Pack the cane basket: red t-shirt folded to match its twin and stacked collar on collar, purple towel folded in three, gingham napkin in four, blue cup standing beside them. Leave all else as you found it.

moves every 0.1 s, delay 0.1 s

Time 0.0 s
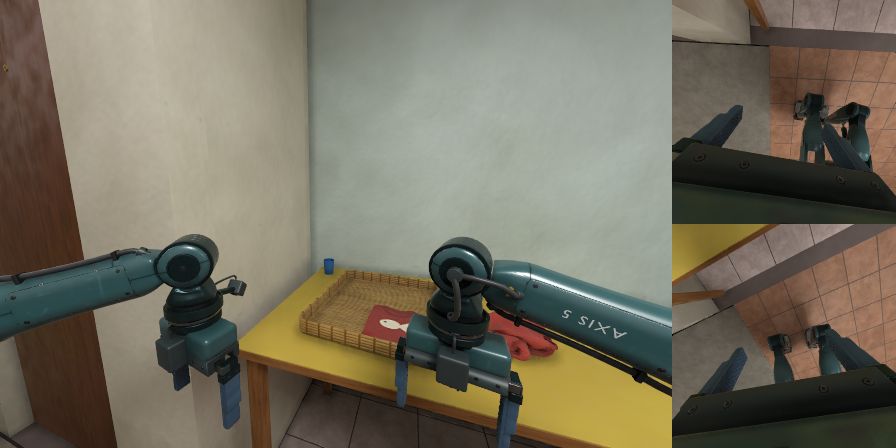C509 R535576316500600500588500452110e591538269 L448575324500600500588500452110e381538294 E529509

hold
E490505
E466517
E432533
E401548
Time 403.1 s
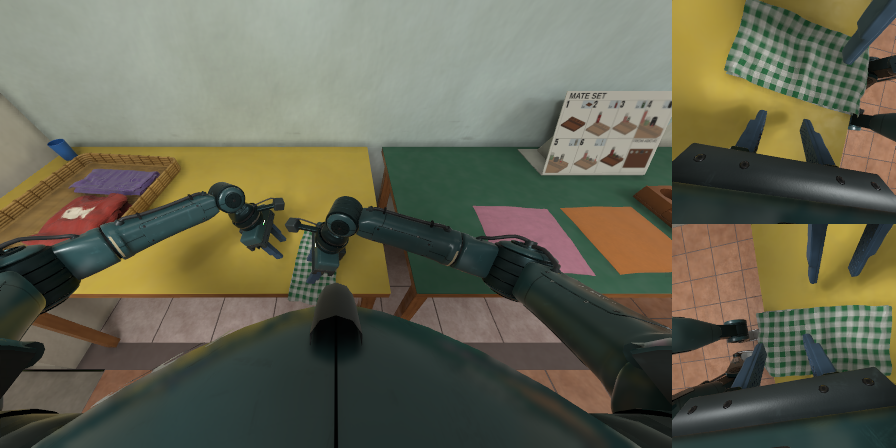C550 R480630323462593498493499600052e570582295 L456636345538593500500501400048e389570284 E500550

B467530499
B472526499
B478520500
B485513500
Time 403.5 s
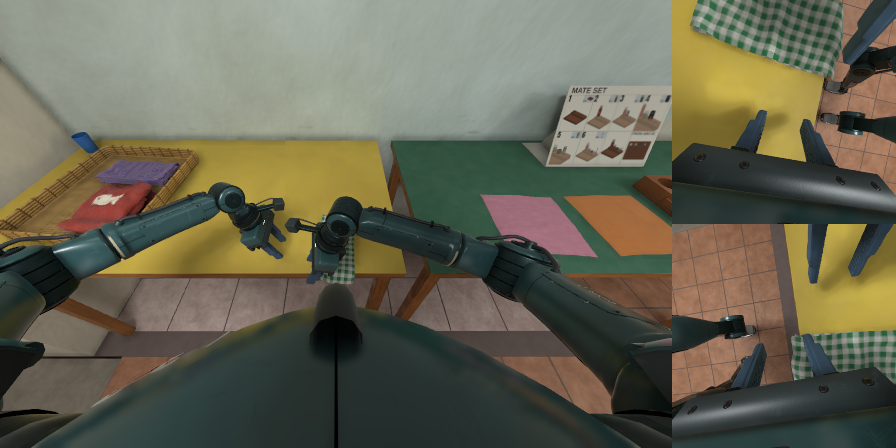C550 R481630323462593498493499600052e571582297 L456636345538593501500501400048e390570285 E500550

hold
hold
hold
hold
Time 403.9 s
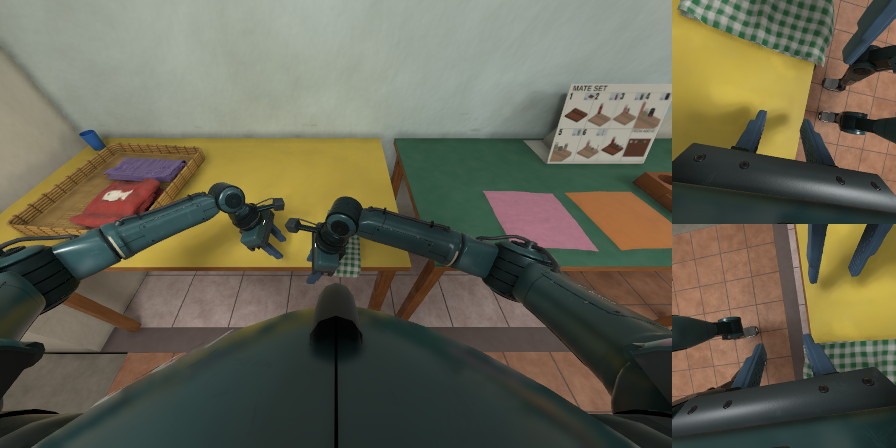C550 R480630322462593498493499600052e571582297 L456636345538593500500501400048e390570286 E500550

hold
hold
hold
R515500502507501501503 L512496491507500500503
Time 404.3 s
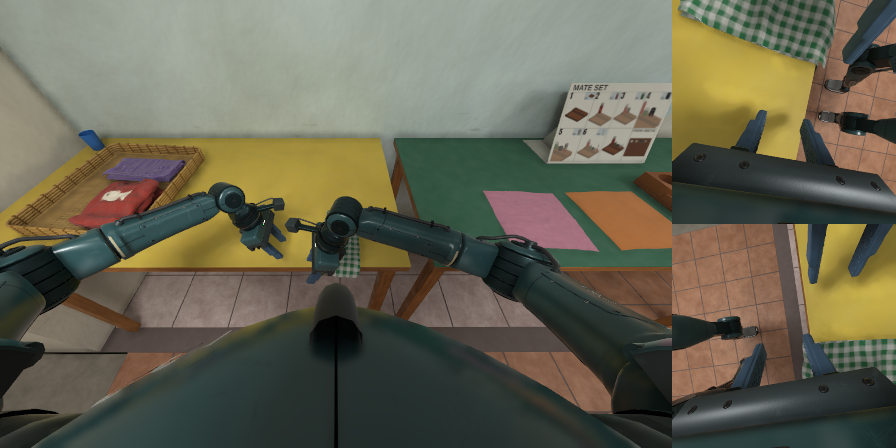C550 R480630323462593498493499600052e571582297 L456636345538593500500500400048e391570286 E500550

R531499505514502501504 L524492482514500499506
R539498505517502501500 L531490477517500498500
R537497505518502502500 L530489479518500498504
R536498505517502502500 L529490479517500498500
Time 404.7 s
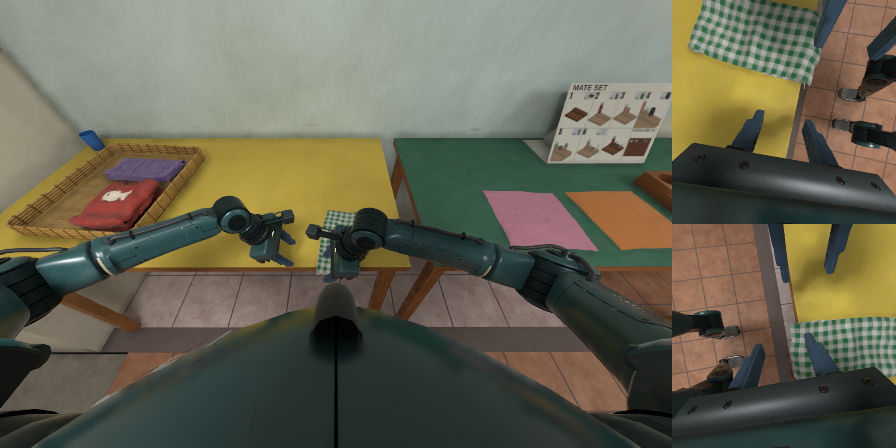C550 R493629325461590517496479598056e583581293 L465633338538590519500520402058e387571282 E500550

R537498505517502502505 L530489479517500498503
R536498505517502501500 L530489479517500498500
R534498504517501501500 L528490480518500498500
R521503500517501501500 L518497486518500499500
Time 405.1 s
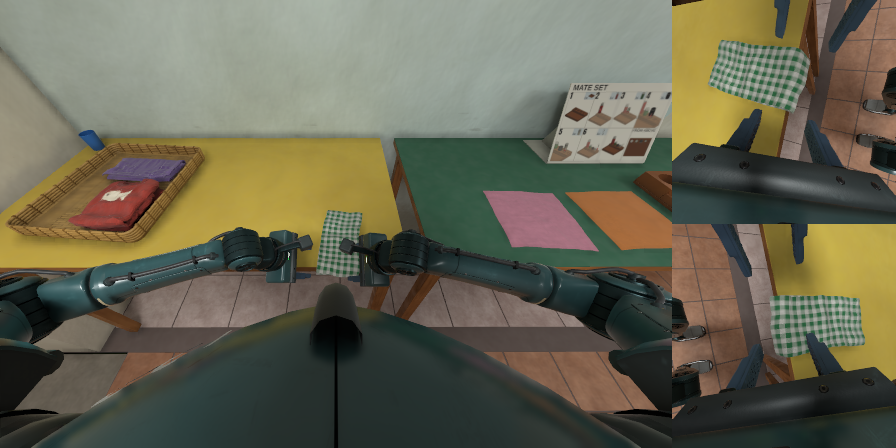C550 R510628327459581543499452588061e603579279 L479628328540581543500547412061e388578276 E500550

R507508495518501500504 L509505490518500499504
R499511492518500500500 L504510492518500500500
R498510492518500500503 L502510493518499500503
R499510492518500500500 L503509493518499500500
